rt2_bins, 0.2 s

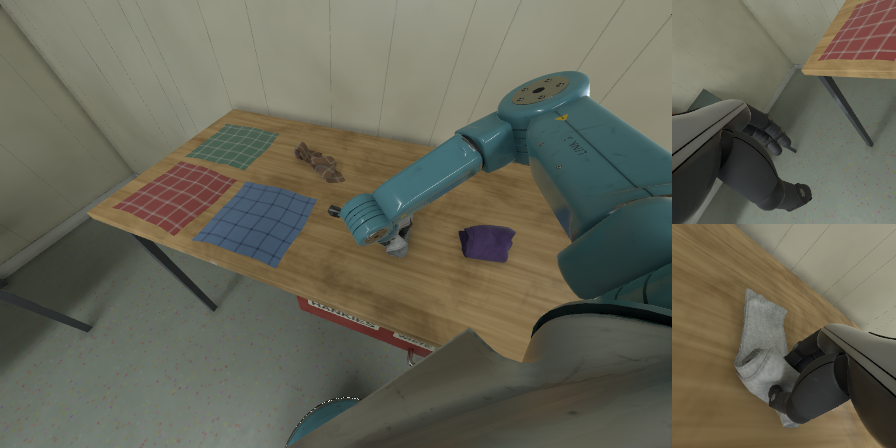R 407 -321 824, 2 -10 -100, 22 -97 10, 13, tips 17 40 119, 21 66 124, 4 71 123. L 515 380 952, 0 0 -100, -95 -30 1, 50, tips 15 -14 124, 21 -79 125, 4 -79 125. Base. Head -28 50. Camera 154 -36 1312, 57 -30 -77, -47 -88 0

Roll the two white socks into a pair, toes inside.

0 128 129 128 130 129 128 243 127 122 131 128 132 130 128 129 129 128 128 128 128 128 128 122 128 128 128 128 128 128 128 128 128 128 128 128 128 128
